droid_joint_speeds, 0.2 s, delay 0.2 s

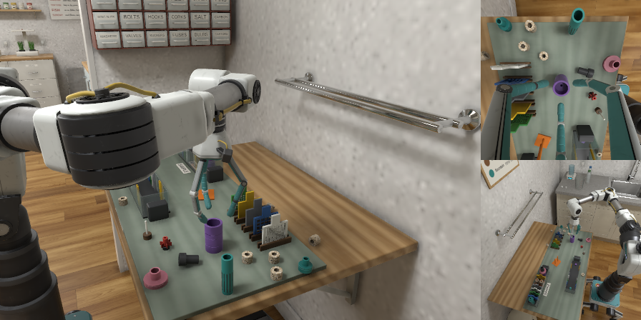R joints 113 67 -104 112 -84 89 74, 460 -280 899, 0 -1 -100, -86 50 0, 59, tips 0 -36 199, 31 18 200, -31 18 200. Torso joints 269. Base. Camera 186 -972 1332, 41 83 -38, 90 -44 0

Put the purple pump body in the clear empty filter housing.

[-0.12, -0.02, -0.05, 0.01, -0.10, -0.14, 0.04, 0.66, 0.000, 0.000, 0.000, 0.000, 0.000, 0.000, 0.000, 0.000, 0.000, 0.000, 0.000, 0.000, 0.00]
